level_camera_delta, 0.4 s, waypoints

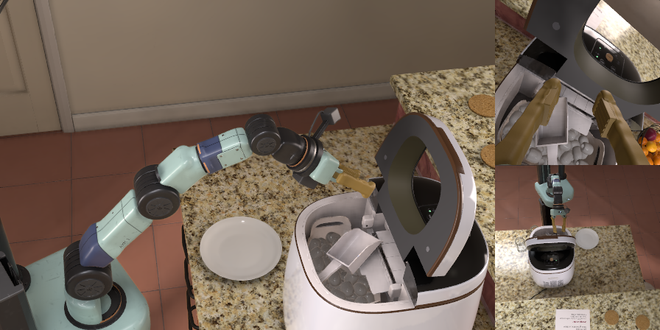R 210 914 911, 78 61 13, 37 -28 -88, 37. Camera 2282, 1 69 72, 100 -1 0

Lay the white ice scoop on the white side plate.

R442563442465489545500
